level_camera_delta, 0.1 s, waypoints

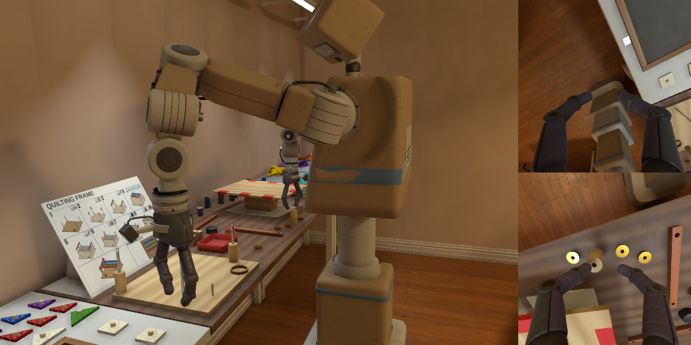R 124 460 1729, 0 100 -1, -67 -1 -74, 39, tips 0 -28 146, 0 28 147. L -151 330 679, 0 100 0, -65 0 76, 37, tips 0 27 146, 0 -26 147. Base. Camera 548, -1 18 98, 100 3 0

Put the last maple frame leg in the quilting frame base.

R510504519501505500501t500500500i500499500 L500500499501500500501t500500500i500500500 B500500500
